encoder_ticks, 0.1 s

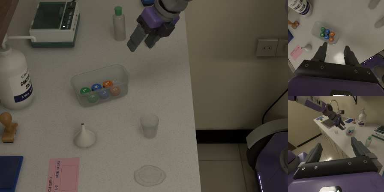R joints 22 -1 -5 133 66 65 48, 372 -154 336, 44 85 -28, 87 -48 -7, 94. L joints -23 45 -36 90 32 24 100, 621 172 165, 48 -12 -87, -70 -64 -31, 55. Torso joints 332. Camera 583 1221 919, 2 -74 -67, -100 -1 -2
2303,2035,1990,3563,2800,2786,2595,94,1784,2555,1643,3077,2409,2317,3181,55,332

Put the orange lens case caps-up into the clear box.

2303,2035,1991,3563,2800,2785,2596,94,1770,2522,1644,3136,2428,2275,3193,88,332
